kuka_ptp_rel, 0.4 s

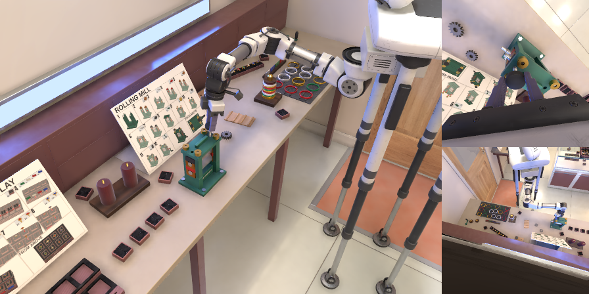R joints 20 102 -83 94 -83 91 -134, 731 263 236, 11 7 -99, -48 88 0, 36. Torso joints 631. Base. Camera 440 1343 1110, 17 -73 -66, -97 -23 0

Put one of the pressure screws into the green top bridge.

PTP_REL {A1 -0.01, A2 -0.59, A3 -0.70, A4 0.21, A5 -0.61, A6 -0.64, A7 0.07}
GRIP(26.0)
